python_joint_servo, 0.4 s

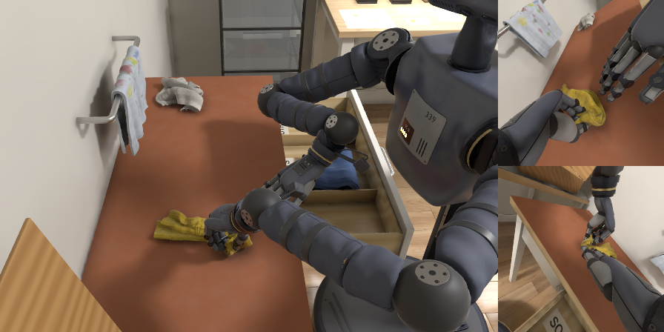R joints 55 28 -78 141 23 -106 79, 367 -32 774, 5 2 -100, 97 23 6, 30, tips 55 104 74, 27 144 97, 4 153 102, -18 145 97, -40 123 85. L joints 90 36 -100 100 89 -42 -2, 528 30 782, 1 -1 -100, -41 91 -1, 2, tips 17 -40 124, 25 -57 125, 5 -56 126, -13 -51 122, -28 -53 109. Torso joints 538. Base. Camera 671 697 1550, -20 -75 -63, -97 25 0
right.servo_j([0.961, 0.493, -1.368, 2.458, 0.403, -1.843, 1.378])
right.gripper.move(0.030)
right.move_thumb(0.055, 0.104, 0.074)
right.move_index(0.027, 0.144, 0.097)
right.move_middle(0.004, 0.153, 0.102)
right.move_ring(-0.018, 0.145, 0.097)
right.move_little(-0.040, 0.123, 0.085)
left.servo_j([1.565, 0.622, -1.753, 1.747, 1.551, -0.729, -0.030])
left.gripper.move(0.002)
left.move_thumb(0.017, -0.040, 0.124)
left.move_index(0.025, -0.057, 0.125)
left.move_middle(0.005, -0.056, 0.126)
left.move_ring(-0.013, -0.051, 0.122)
left.move_little(-0.028, -0.053, 0.109)
torso.move(0.538)
base.move(0.000, 0.000, 0.000)

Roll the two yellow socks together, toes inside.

right.gripper.move(0.029)
right.move_index(0.027, 0.143, 0.097)
left.servo_j([1.671, 0.412, -1.794, 1.565, 1.666, -1.025, -0.015])
left.gripper.move(0.000)
left.move_thumb(0.020, -0.079, 0.102)
left.move_index(0.019, -0.036, 0.115)
left.move_middle(0.005, -0.043, 0.119)
left.move_ring(-0.013, -0.050, 0.122)
left.move_little(-0.027, -0.052, 0.109)
